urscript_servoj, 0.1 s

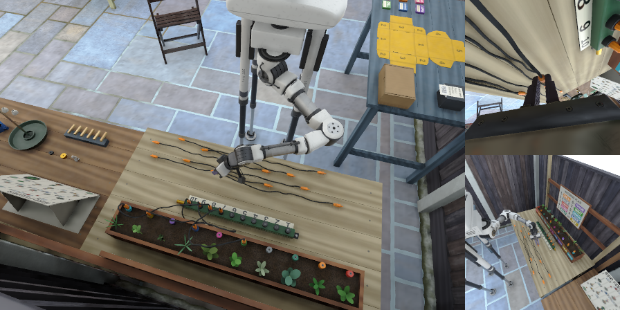R joints -61 78 95 122 -93 -61 -126, 652 -137 78, 3 -56 -83, 93 -29 24, 12. Torso joints 654. Base. Camera 1146 114 1151, -48 -16 -86, -29 96 -2
servoj([-1.0578, 1.3651, 1.6590, 2.1298, -1.6229, -1.0671, -2.2065])
rq_move(228)
set_torso([0.654])
set_base([0.000, 0.000, 0.0000])

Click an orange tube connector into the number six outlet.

servoj([-1.0398, 1.4407, 1.6458, 2.1328, -1.6062, -1.0977, -2.1222])
rq_move(254)
